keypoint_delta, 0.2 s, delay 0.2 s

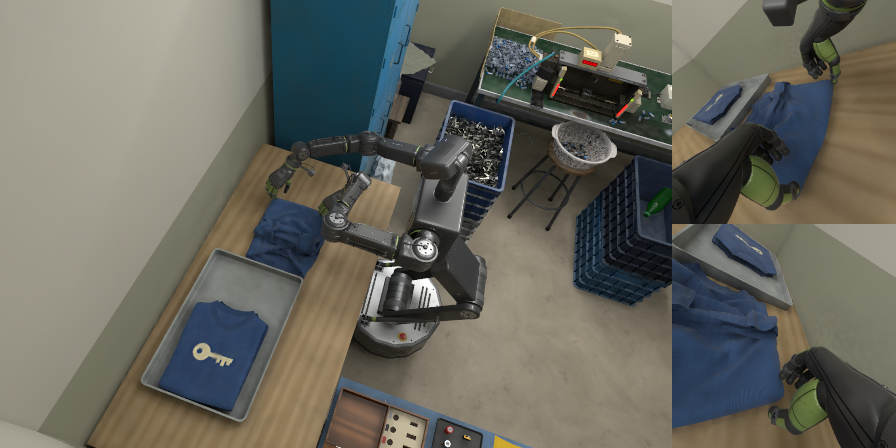R -94 1620 1166, -5 100 -4, -76 -6 -65, 40, tips 15 19 124, 21 74 125, 4 75 125, -13 75 121, -28 77 110. L 117 1619 1093, -9 99 7, 88 5 47, 40, tips 15 -20 124, 21 -74 126, 4 -74 125, -13 -75 122, -28 -77 109. Base. Camera 2490, 8 84 53, 100 -9 0

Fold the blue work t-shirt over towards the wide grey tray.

R503525500492501492498499498t500500500m500500500l500500500 L497521504493501493502500497t500500500i500500500m500500500r500500500l500500500 B500500500
